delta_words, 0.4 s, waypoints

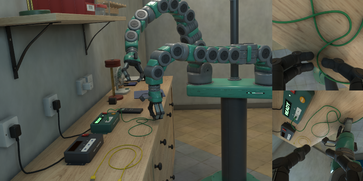R -36 269 1452, -1 79 -62, 85 33 41, 67, tips 0 -24 146, 12 96 134, -12 24 147. L 61 471 1408, -3 100 -1, -40 0 91, 13, tips 0 15 129, 12 -14 130, -12 -14 130. Camera 1279, -2 22 98, 100 8 0

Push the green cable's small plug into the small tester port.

R right 0t500500500i500500500m500500500 L left 1 down 8 open 1t500500500i500500500m500500500
